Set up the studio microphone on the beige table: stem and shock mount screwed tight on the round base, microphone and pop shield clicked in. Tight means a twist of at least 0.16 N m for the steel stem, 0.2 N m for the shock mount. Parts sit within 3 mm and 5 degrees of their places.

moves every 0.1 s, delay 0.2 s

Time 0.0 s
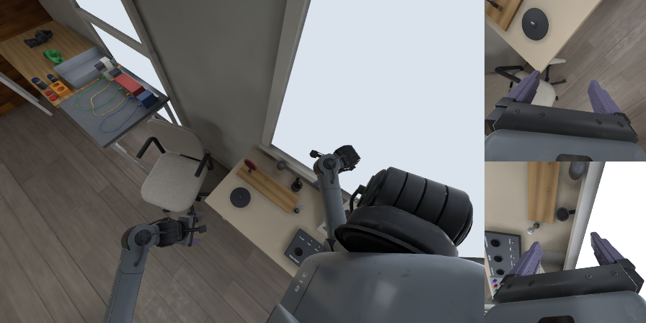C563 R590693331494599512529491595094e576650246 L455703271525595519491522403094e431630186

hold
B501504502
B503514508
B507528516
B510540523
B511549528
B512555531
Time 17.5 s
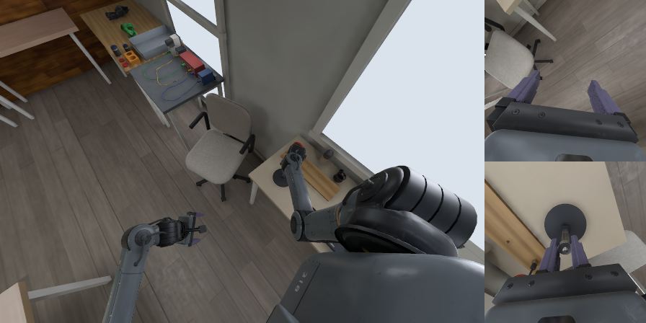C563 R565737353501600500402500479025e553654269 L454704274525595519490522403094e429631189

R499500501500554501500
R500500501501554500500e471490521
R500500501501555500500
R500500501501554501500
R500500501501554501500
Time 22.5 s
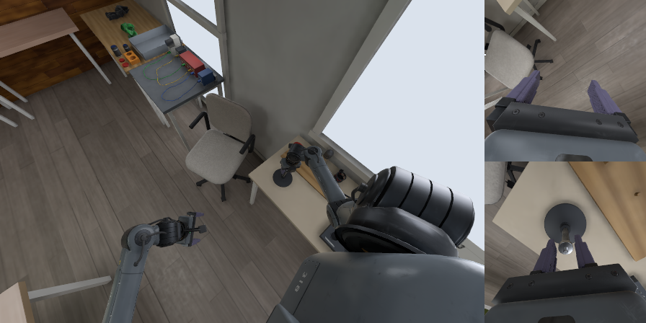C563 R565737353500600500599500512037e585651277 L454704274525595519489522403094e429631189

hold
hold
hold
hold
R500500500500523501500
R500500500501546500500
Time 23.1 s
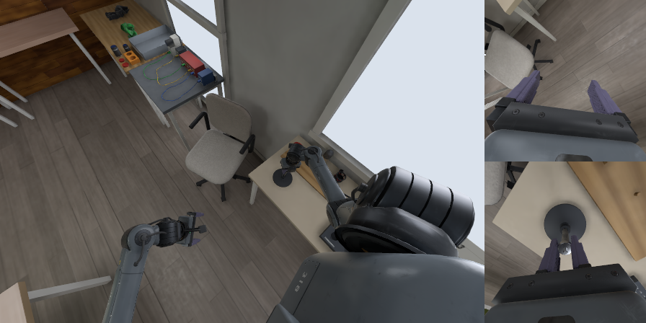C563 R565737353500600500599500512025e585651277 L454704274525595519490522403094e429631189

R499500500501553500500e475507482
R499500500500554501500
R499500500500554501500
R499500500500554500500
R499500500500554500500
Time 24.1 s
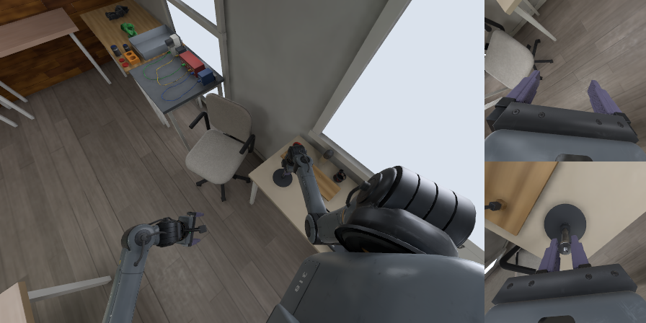C563 R565737353500600500488500401025e565654267 L454704274525595519489522403094e429631189

R499500501501554500500
R499500501501554500500
R499500501500554500500
R499500501500554500500
R499500501501554501500
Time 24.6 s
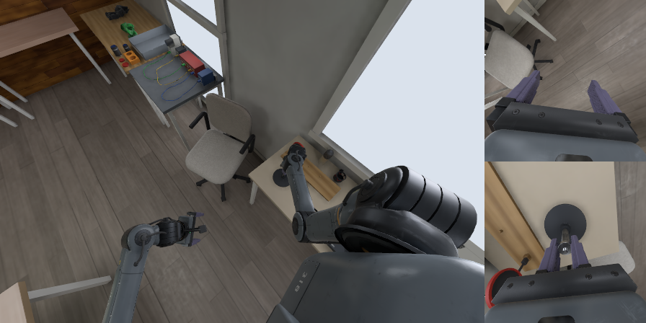C563 R565737353500600500408500460025e554654269 L454704274525595519489522403094e429631189

R499500501501555501500
R499500501500554500500
R500500501500554501500
R500500501501554501500
R500500501501554500500
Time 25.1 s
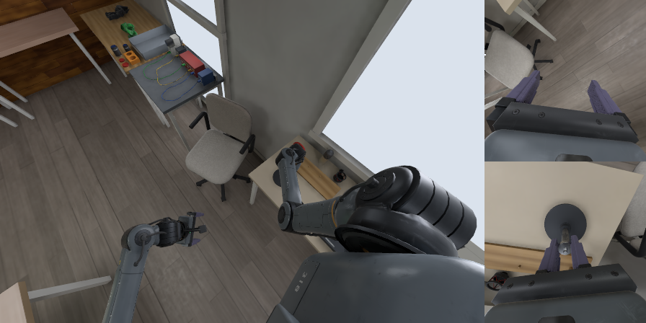C563 R565737353501600500419501559025e543651276 L454704274525595519489522403094e429631189

R500500501501555500500
R500500501501555500500
R500500501501554500500
R500500500501554500500
R500500500500554500500
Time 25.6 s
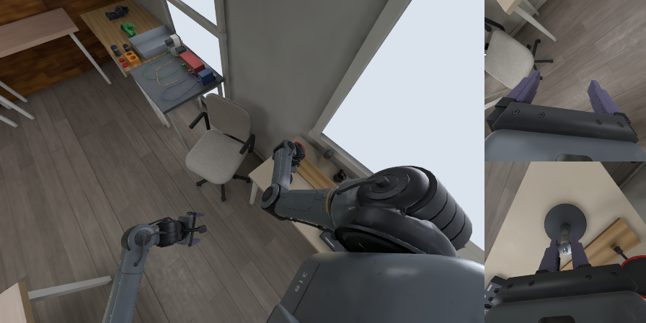C563 R565737353500600500511500599025e529644288 L454704274525595519489522403094e429631189

R500500500500550500512
R500500500501530500500
R500500500500510500500
hold
hold
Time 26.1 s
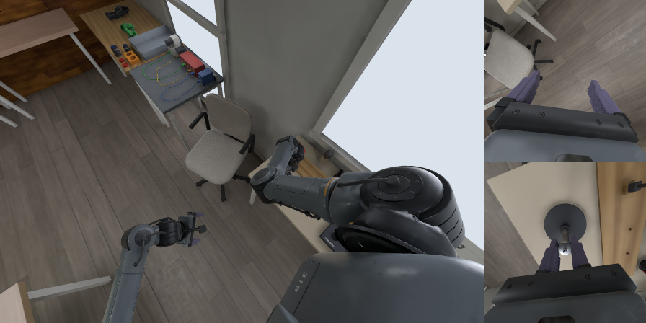C563 R565737353500600500584500554025e522637298 L454704274525595519490522403094e429631189

hold
R500500500501496500500
R500500500501477500500
R500500500500457500500
R501501499500449500500
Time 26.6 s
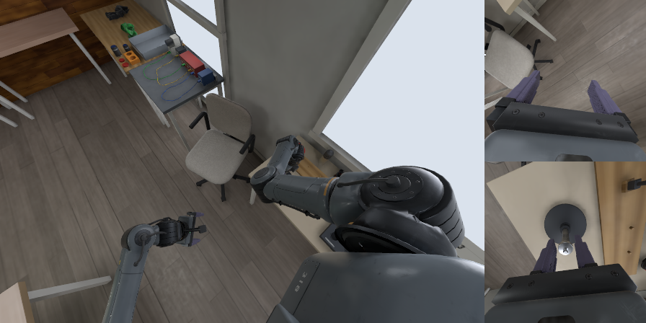C563 R565737353500600500583500555037e522637298 L454704274525595519490522403094e429631189

R501500500500448500500
R500500500500447500500
R499500500500447500500
R500501500500447500500
R500500500500447501500
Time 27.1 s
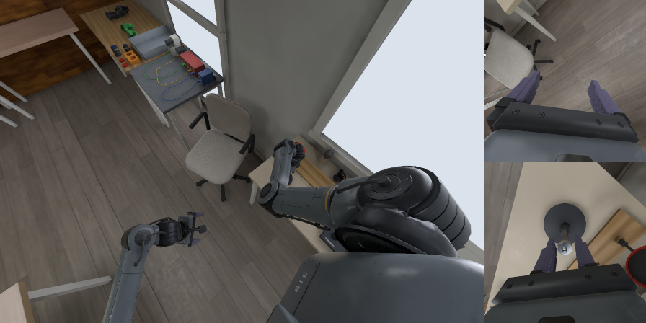C563 R565737353500600500505500600037e529645288 L454704274525595518489522403094e429631189

R501500500500448501500
R501500500500448500500
R500500500500448500500
R500500500500448500500
R500500500500448501500
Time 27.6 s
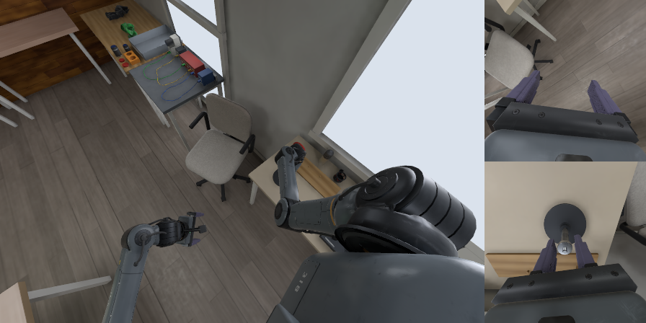C563 R565737353500600500417500556037e543651276 L454704274525595518489522403094e429631189

R500500500500448501500
R500500501501448500500
R500500501501448500500
R500500500500448501500
R500500500500448501500
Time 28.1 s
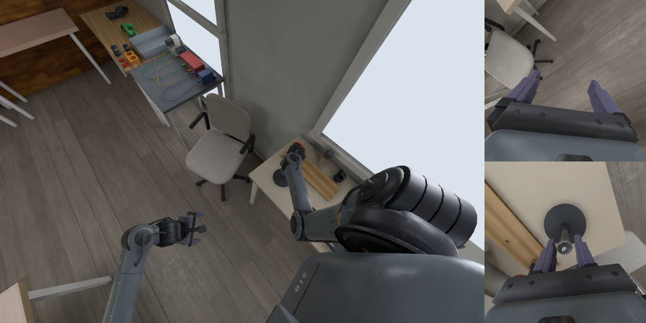C563 R565737353501600500409501459037e555654269 L454704274525595519489522403094e429631189

R501499501500447501500
R501500500500448500500e513499500
R500500500500448500500
R499500500500447501500
R500500501500448501500
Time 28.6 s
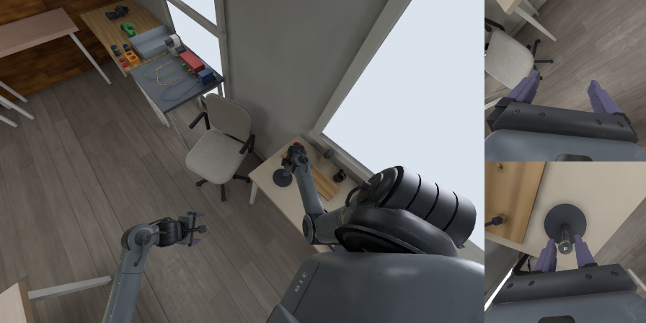C563 R565737353501600500488500401037e564654267 L454704274525595519490522403094e429631189

R501500500500448500500
R500500500500448500500
R500500500500448501500e518497510
R500500501500448501500
R500500500499451500500
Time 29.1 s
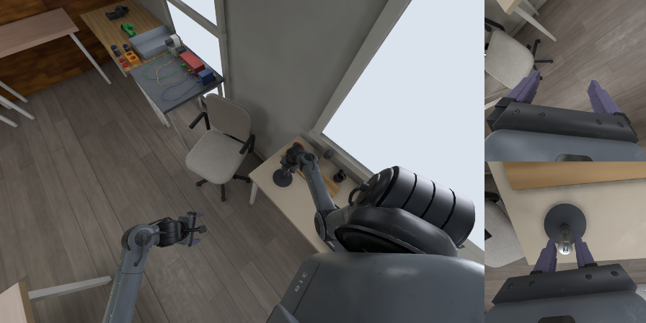C563 R565737353501600500578499438037e575653270 L454704274525595519489522403094e429631189

R500500500499470500500
R500500500500491501500
hold
R500500500500501500477
hold
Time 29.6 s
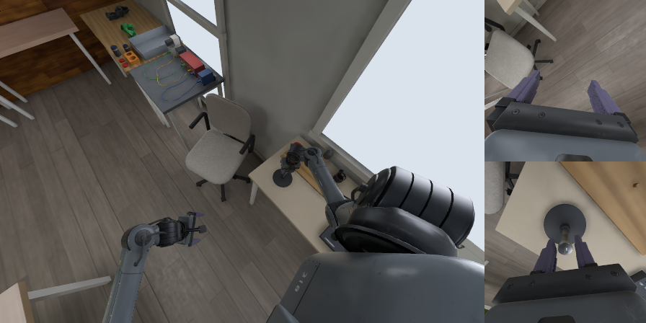C563 R565737353500600500600500501037e584651276 L454704274525595519490522403094e429631189

hold
hold
hold
hold
hold
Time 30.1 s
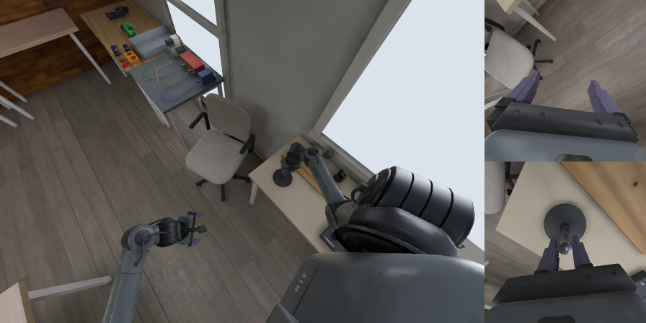C563 R565737353500600500600500500025e584651276 L454704274525595519489522403094e429631189

hold
R500500500500523500500e486505491
R499500500500546500500
R499500500501554500500
R499500501501554501500
R499500500500554501500
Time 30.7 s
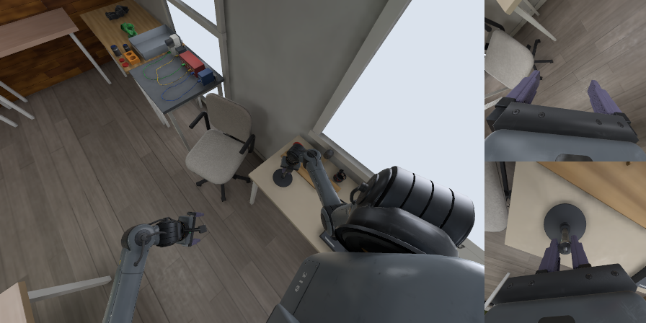C563 R565737353501600500594499466025e578653272 L454704274525595518490522403094e429631189

R499500500500554501500
R499500501501554500500
R499500501501555500500e478501495
R499500501501555500500
R499500501501554500500
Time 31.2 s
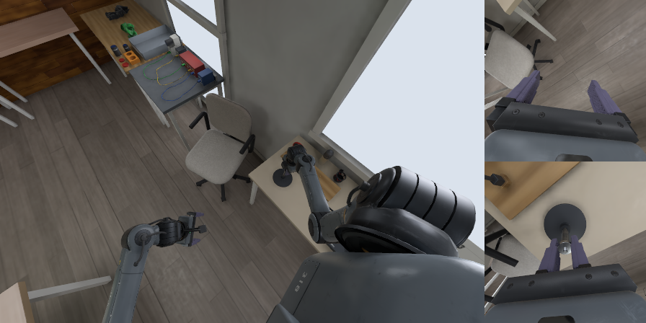C563 R565737353500600500519500402025e568654267 L454704274525595519489522403094e429631189

R499500501501554500500
R499500501501555501500
R499500501500555500500
R499500501500554500500
R499500501500554500500
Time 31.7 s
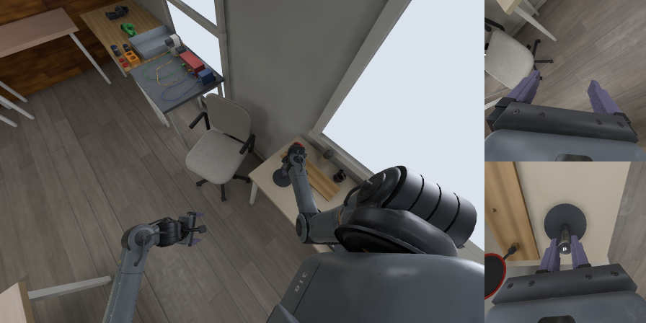C563 R565737353500600500424500435025e557654267 L454704274525595518489522403094e429631189

R499500501501555500500e475496514
R499500501501554501500
R499500501500554501500
R499500501500554501500
R500500501501555501500
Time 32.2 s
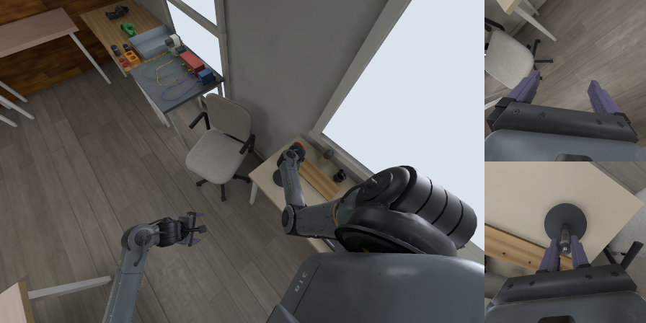C563 R565737353501600500405501532025e546652274 L454704274525595519490522403094e429631189

R500500501501555500500
R499500501501554500500
R500500501501554500500
R500500501501555500500
R500500501501554500500
